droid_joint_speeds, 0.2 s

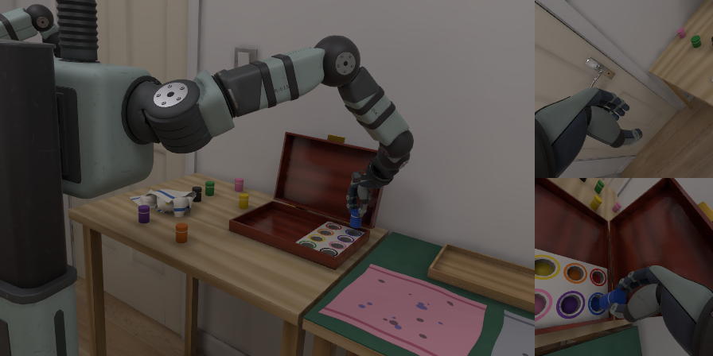R joints 128 41 -25 78 -42 -31 -63, 498 -452 84, 0 0 -100, 75 66 0, 22, tips 13 22 104, 21 56 105, 5 57 105, -9 36 47. L joints 159 81 50 113 77 -7 -68, 439 381 261, 0 0 -100, -98 20 0, 36, tips 13 -15 104, 18 -64 105, 4 -64 105, -10 -64 102. Torso joints 690. Base. Camera -525 -651 470, 87 39 -30, 43 -90 8

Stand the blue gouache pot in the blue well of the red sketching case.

[-0.05, 0.01, 0.02, -0.04, 0.00, 0.01, -0.02, 0.91, 0.000, 0.000, 0.000, 0.000, 0.000, 0.000, 0.000, 0.000, 0.000, 0.000, 0.000, 0.000, 0.00, -0.01, 0.00, 0.01, 0.00, 0.00, 0.01, 0.54, 0.000, 0.000, 0.000, 0.000, 0.000, 0.000, 0.000, 0.000, 0.000, 0.000, 0.000, 0.000, 0.000, 0.000, 0.000, 0.00]
